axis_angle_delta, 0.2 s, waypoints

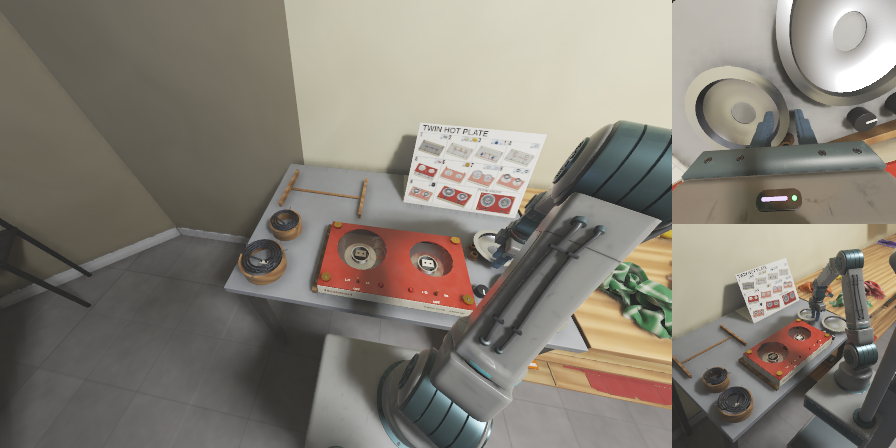R 464 -270 33, 0 1 -100, -94 34 0, 30. Base. Camera 2 163 634, 65 11 -75, 17 -99 0

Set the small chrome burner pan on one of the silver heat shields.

position: 0.0 0.0 -0.2; rotation: -0.44 -0.71 0.55 0.1
base: 0.0 0.0 0.0
